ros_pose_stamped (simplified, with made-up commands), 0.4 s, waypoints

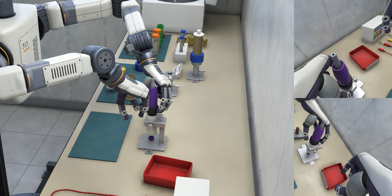R 519 -227 215, 1 1 -100, 87 50 2, 17, tips 15 24 124, 15 69 126, 7 43 74, -10 40 66, -21 39 60. L 549 -44 143, -15 -37 -91, -93 37 0, 47, tips 15 -16 124, 24 -77 125, 7 -78 125, -10 -41 64, -22 -39 58. Camera 712 -1379 897, -12 87 -47, 99 15 2
right_pose: {position: {x: 0.5189, y: -0.2265, z: 0.2149}, orientation: {x: 0.501, y: 0.866, z: 0.006, w: 0.004}}
right_gripper: {position: 0.0175}
right_thumb: {thumb_x: 0.0152, thumb_y: 0.0239, thumb_z: 0.1241}
right_index: {index_x: 0.0154, index_y: 0.0693, index_z: 0.1257}
right_middle: {middle_x: 0.0066, middle_y: 0.0435, middle_z: 0.0737}
right_ring: {ring_x: -0.0100, ring_y: 0.0405, ring_z: 0.0661}
right_little: {little_x: -0.0215, little_y: 0.0394, little_z: 0.0597}
left_pose: {position: {x: 0.5495, y: -0.0438, z: 0.1431}, orientation: {x: 0.547, y: -0.811, z: 0.114, w: 0.172}}
left_gripper: {position: 0.0465}
left_thumb: {thumb_x: 0.0150, thumb_y: -0.0158, thumb_z: 0.1245}
left_index: {index_x: 0.0235, index_y: -0.0771, index_z: 0.1254}
left_middle: {middle_x: 0.0067, middle_y: -0.0776, middle_z: 0.1254}
left_ring: {ring_x: -0.0102, ring_y: -0.0406, ring_z: 0.0643}
left_little: {little_x: -0.0217, little_y: -0.0392, little_z: 0.0582}

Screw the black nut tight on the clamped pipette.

right_pose: {position: {x: 0.5189, y: -0.2266, z: 0.2149}, orientation: {x: 0.501, y: 0.866, z: 0.006, w: 0.004}}
right_thumb: {thumb_x: 0.0151, thumb_y: 0.0234, thumb_z: 0.1241}
right_index: {index_x: 0.0152, index_y: 0.0699, index_z: 0.1256}
right_middle: {middle_x: 0.0066, middle_y: 0.0436, middle_z: 0.0739}
right_ring: {ring_x: -0.0101, ring_y: 0.0405, ring_z: 0.0656}
right_little: {little_x: -0.0213, little_y: 0.0394, little_z: 0.0597}
left_pose: {position: {x: 0.5508, y: -0.0446, z: 0.1435}, orientation: {x: 0.793, y: -0.573, z: 0.167, w: 0.122}}
left_gripper: {position: 0.0469}
left_thumb: {thumb_x: 0.0149, thumb_y: -0.0159, thumb_z: 0.1245}
left_index: {index_x: 0.0235, index_y: -0.0770, index_z: 0.1254}
left_middle: {middle_x: 0.0066, middle_y: -0.0780, middle_z: 0.1254}
left_ring: {ring_x: -0.0102, ring_y: -0.0406, ring_z: 0.0657}
left_little: {little_x: -0.0216, little_y: -0.0392, little_z: 0.0591}
